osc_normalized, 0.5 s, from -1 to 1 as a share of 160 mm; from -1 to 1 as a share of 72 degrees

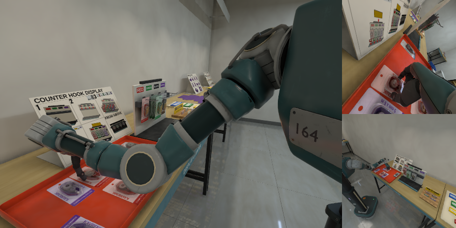R 519 -408 20, -15 9 -98, -54 -84 0, 23, tips 15 20 124, 15 73 125, 7 43 70, -10 40 62, -21 39 56. Base. Camera 327 156 400, -17 -94 -28, -99 17 2

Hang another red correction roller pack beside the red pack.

[-0.002, -0.002, 0.096, 0.000, 0.000, 0.000, 0.84, 0.000, 0.000, 0.000, 0.000, 0.000, 0.000, 0.000, 0.001, -0.026, 0.001, 0.002, -0.019, -0.005, 0.004, -0.014, 0.000, 0.000, 0.000]
